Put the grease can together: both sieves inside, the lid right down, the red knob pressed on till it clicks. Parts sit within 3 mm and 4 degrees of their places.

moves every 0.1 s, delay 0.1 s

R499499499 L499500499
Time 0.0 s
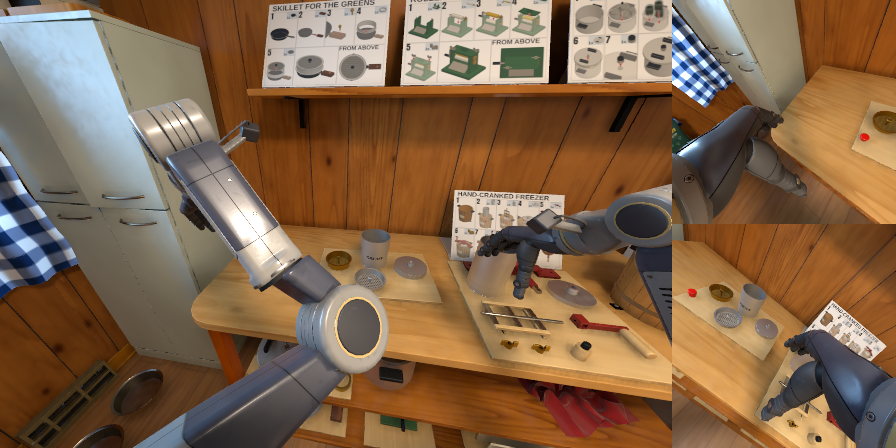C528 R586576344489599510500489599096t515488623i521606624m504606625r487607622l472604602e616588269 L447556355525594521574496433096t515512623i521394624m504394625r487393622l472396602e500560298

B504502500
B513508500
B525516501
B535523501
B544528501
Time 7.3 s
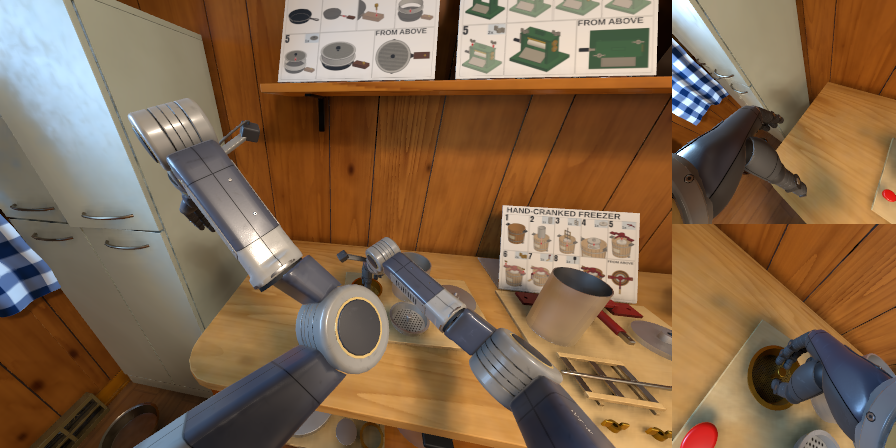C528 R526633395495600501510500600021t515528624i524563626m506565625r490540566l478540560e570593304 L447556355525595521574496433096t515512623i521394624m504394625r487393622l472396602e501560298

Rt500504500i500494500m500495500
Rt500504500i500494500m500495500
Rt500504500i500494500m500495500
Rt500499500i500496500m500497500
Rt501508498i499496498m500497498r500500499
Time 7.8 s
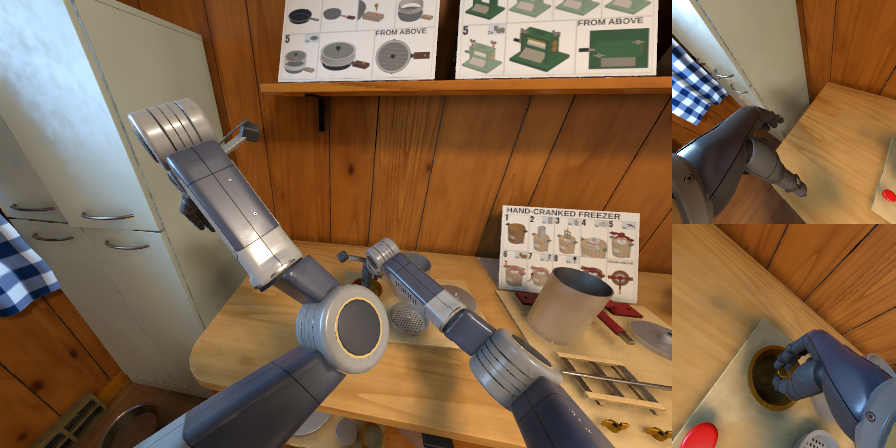C528 R526633395495600501510500599010t515532625i524556626m506558626r490540566l478540560e570593304 L447556355525595521574496433096t515512623i521394624m504394625r487393622l472396602e501560298

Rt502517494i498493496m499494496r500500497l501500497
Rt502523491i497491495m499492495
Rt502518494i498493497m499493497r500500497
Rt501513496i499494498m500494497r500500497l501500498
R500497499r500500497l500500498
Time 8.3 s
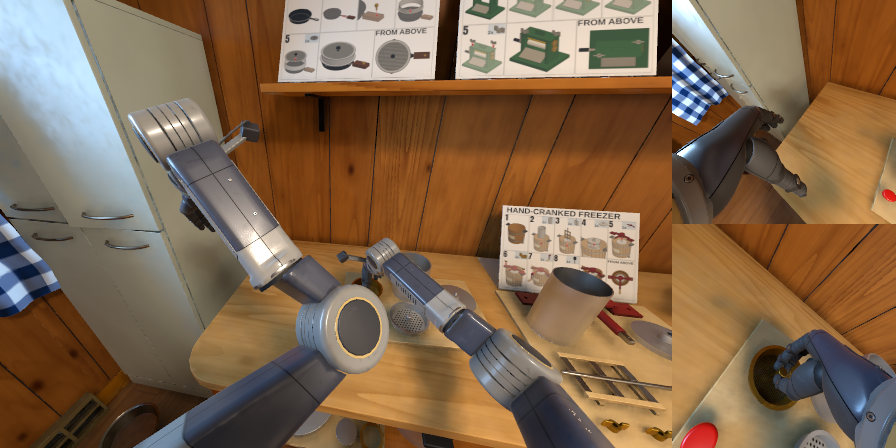C528 R526633395495600501510500599006t515535624i523554625m506557625r490540563l479540557e570593304 L447556355525595521574496433096t515512623i521394624m504394625r487393622l472396602e501560298

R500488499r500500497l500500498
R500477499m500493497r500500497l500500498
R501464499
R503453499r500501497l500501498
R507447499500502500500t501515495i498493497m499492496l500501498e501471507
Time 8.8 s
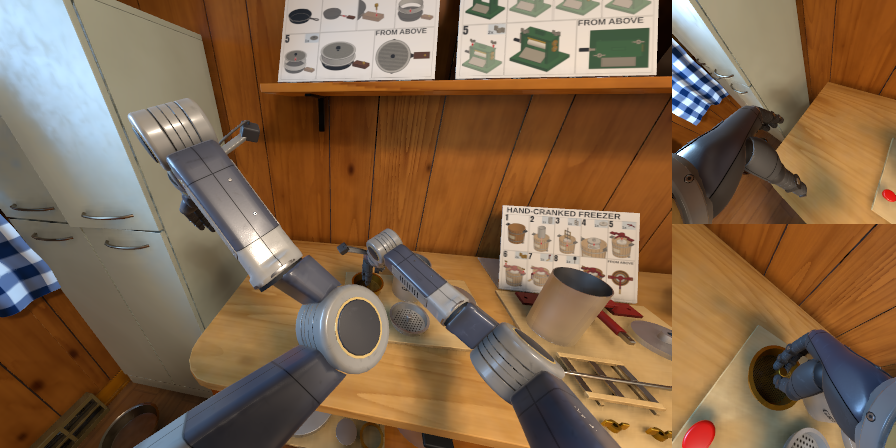C528 R526624395495600501510500599006t515534624i524554625m506558625r490540559l479540554e570590305 L447556355525595521574496433096t515512623i521394624m504394625r487393622l472396602e501560298

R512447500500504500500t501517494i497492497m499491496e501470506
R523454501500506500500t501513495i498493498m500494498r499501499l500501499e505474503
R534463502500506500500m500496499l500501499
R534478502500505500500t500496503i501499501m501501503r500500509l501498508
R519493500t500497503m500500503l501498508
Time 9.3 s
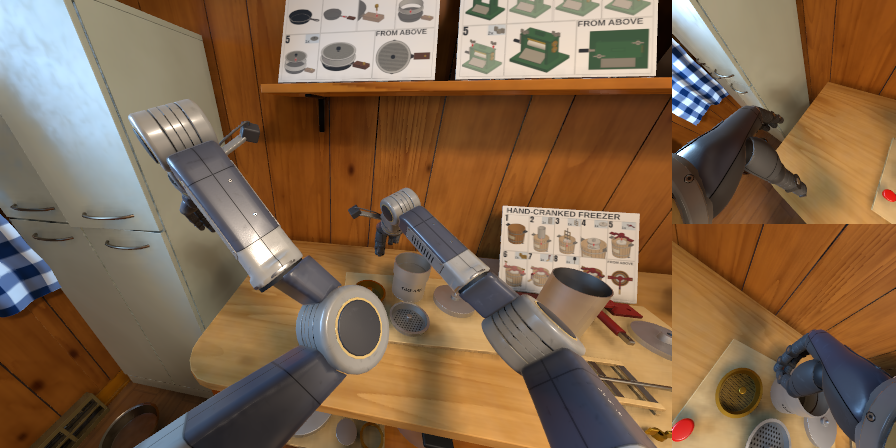C528 R536599396495600501518500598000t515543621i523550625m506551622r490541557l478541552e574576307 L447557355525594521574496433096t515512623i521394624m504394625r487393622l472396602e501560298

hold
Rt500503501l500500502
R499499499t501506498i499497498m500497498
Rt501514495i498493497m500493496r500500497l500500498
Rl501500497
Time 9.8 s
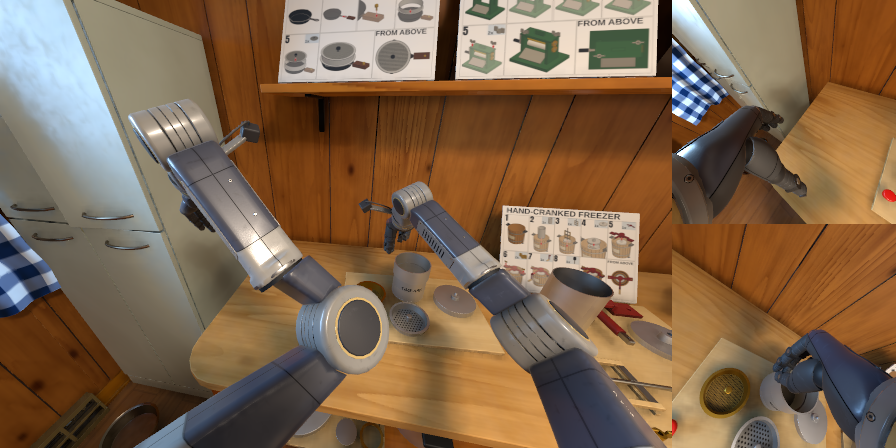C528 R541597396495600501520500598000t515541625i524550625m506551625r490541566l479539559e576575306 L447557355525595521574496433096t515512623i521394624m504394625r487393622l472396602e501560298

Rt500503499i499498500m500498500
Rr500500497l501500497
Rt500502499l500500498
R497504497500501500500t500500499i500501500m499501500
R494511496500503500500t500491500i502512501m500511500r500500502l500500501
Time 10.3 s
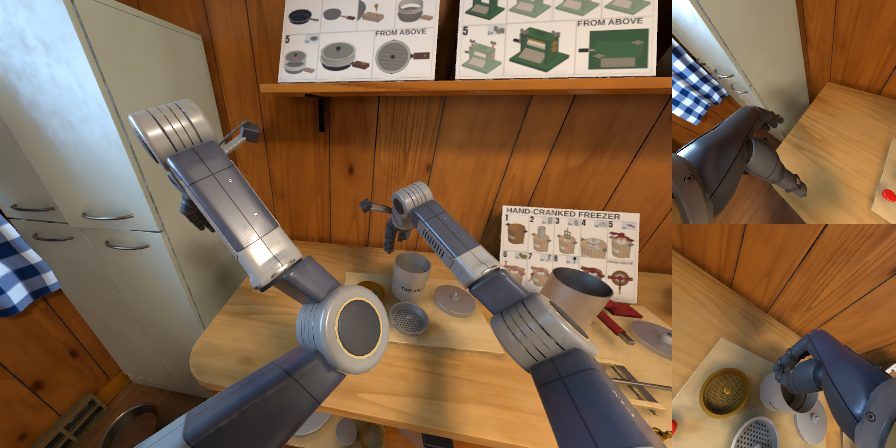C528 R541597396495600501520500598000t515541624i524550626m507550625r490540561l479539555e575575306 L447556355525595521574496433096t515512623i521394624m504394625r487393622l472396602e501560298

R489521494500506500500t500483501i502519501m500520501l500499502
R485529493500508500500t500481501i500520500m500520500l500500502
R482535491500509500500i499513499r500500502l500500502
R481538490500510500500r500500502l500500502
R482535491500509500500
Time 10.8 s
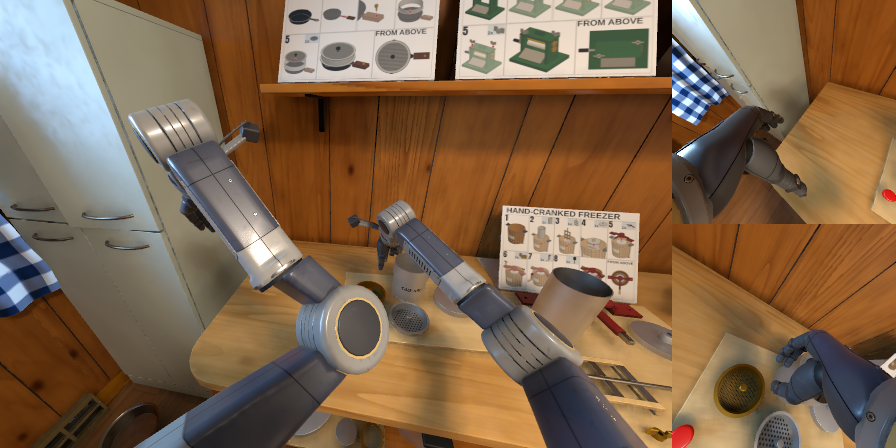C528 R535610394495600502531500595032t515523625i524571626m506571625r491540563l479539557e573583306 L447557355525595521574496433096t515512623i521394624m504394625r487393622l472396602e501560298

R485529493500507500500r499500502l500500502e490510500
R489520494500505500500
R494512496500504500500r500500501
R497506497
R498503498
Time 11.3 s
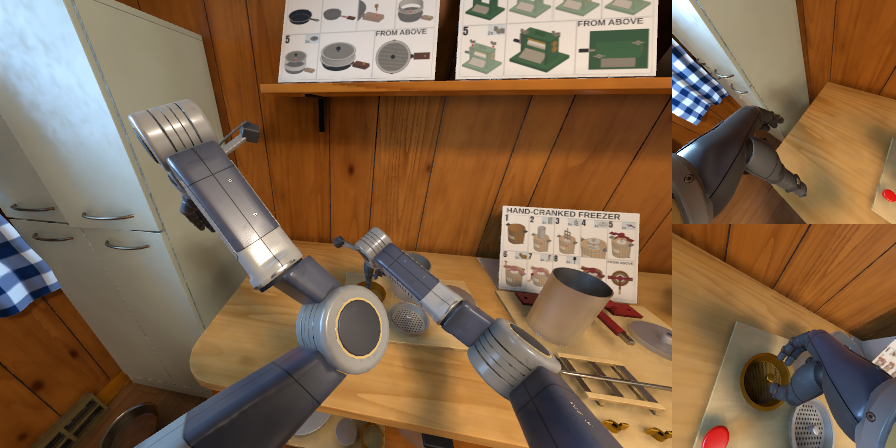C528 R528624391496600502543500590036t515521625i524573625m506572625r490540566l479539560e569589305 L447557355525595521574496433096t515512623i521394624m504394625r487393622l472396602e501560298

R499501499
hold
hold
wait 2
R500508499t500506500i500495500m500495500
R500517499
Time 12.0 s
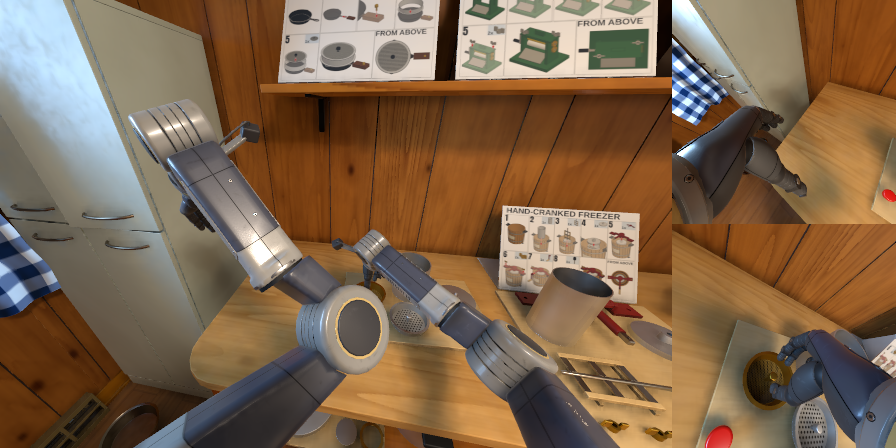C528 R528625390496600502543500590036t515521625i524573625m506572625r490540566l479539560e568590305 L447557355525595521574496433096t515512623i521394624m504394625r487393622l472396602e501560298

R500519498i500495500m500495500
R500515499t500505500i500494500m500495500
R501508499t500505500i500495500m500495500
Rt500505500i500494500m500495500
Rt500505500i500494500m500495500
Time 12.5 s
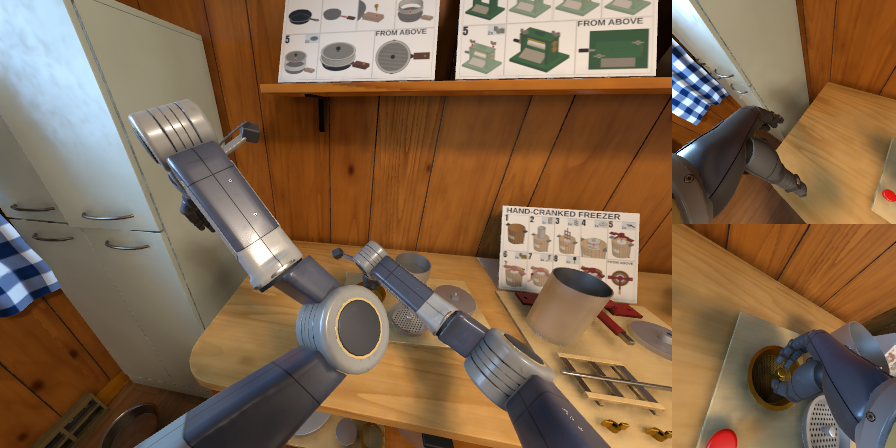C528 R528633390496600502543500590020t515529625i524564626m506564625r490540566l479539560e568594304 L447557355525595521574496433096t515512623i521394624m504394625r487393622l472396602e501560298

Rt500505500i500494500m500495500
Rt500505500i500494500m500495500
Ri500494500m500495500
Rt500505498i499497499m500498499
Rt501514495i498495497m500495497r500500498l500500498
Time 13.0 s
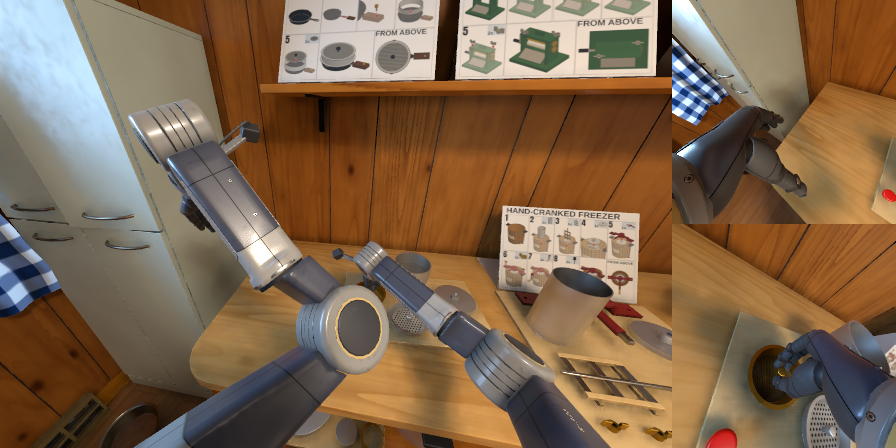C528 R528633390496600502543500590009t515533625i525557626m506558626r490540566l479539560e568594304 L447557355525595521574496433096t515512623i521394624m504394625r487393622l472396602e501560298

Rt502522492i498492496m499492495r500500497l501500497
Rt502522491i498490496m499491495
Rt502521492m499490495r500500497l501501497
Ri497490496r500500497
R500497499m500489495l500500498
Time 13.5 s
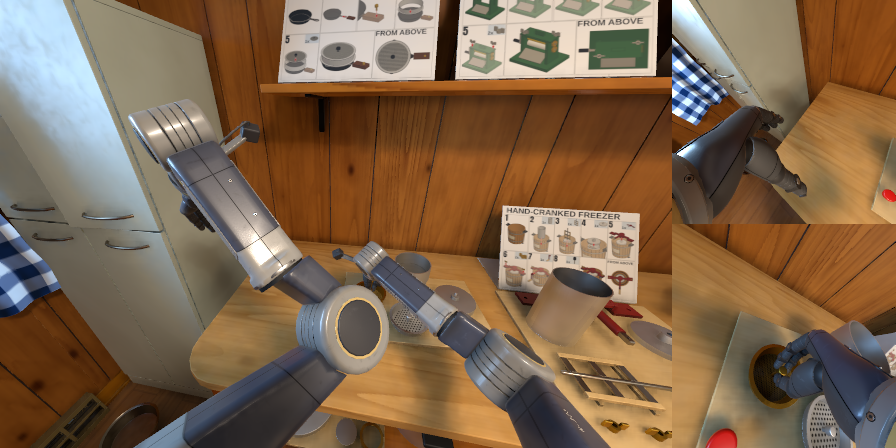C528 R528633390496600502543500590005t515537624i524556625m505558625r490540563l479539557e568594304 L447557355525595521574496433096t515512623i521394624m504394625r487393622l472396602e501560298

R500489499r500500497l500500498
R501477499
R504464500r500500497l500501498
R507454501e502476507
R509448501e502472507
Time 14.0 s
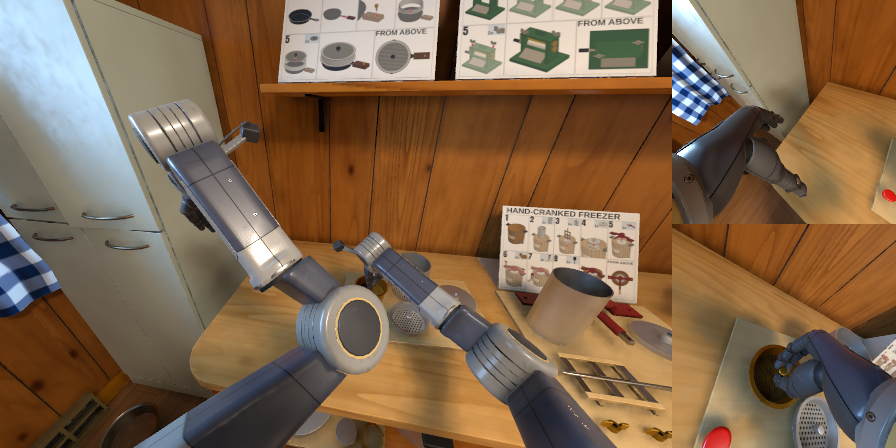C528 R529624391496600502543500590006t515537624i524556625m505558625r491540559l479540554e569590305 L447557355525595521574496433096t515512623i521394624m504394625r487393622l472396602e501560298

R511447501r499501498l500501498e501472506
R518450502e504472504
R527456504
R539474508r500502499l500501499
R547493510
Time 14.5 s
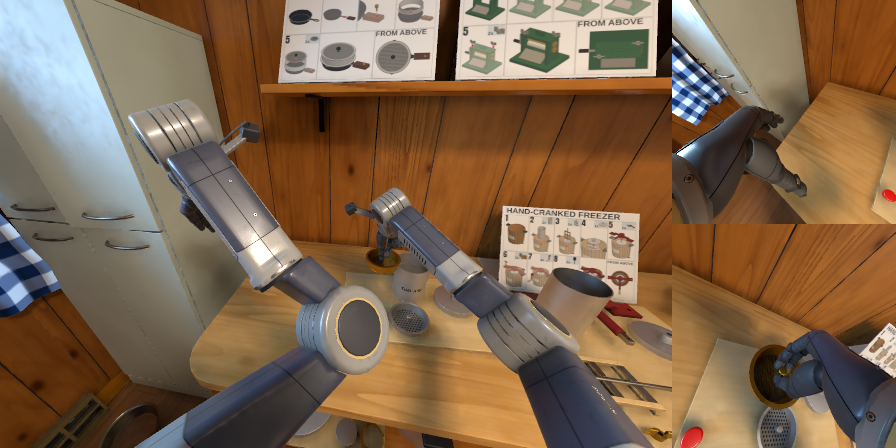C528 R538598392495600502543500590006t515537624i524556625m505558625r490541556l478541551e572576307 L447557355525594521574496433096t515512623i521394624m504394625r487393622l472396602e501560298

R547504510
R540507508
R528506505
R516503502t501519493
R507501500
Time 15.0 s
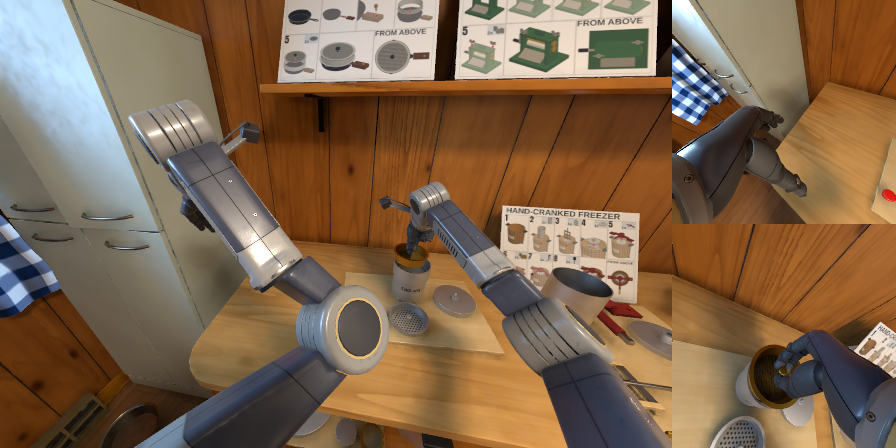C528 R559598397495600502543500590006t515537624i524556625m505558625r490543556l478542551e580576305 L447557355525595521574496433096t515512623i521394624m504394625r487393622l472396602e501560298

R503500500
hold
R500499499
hold
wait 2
R499506498
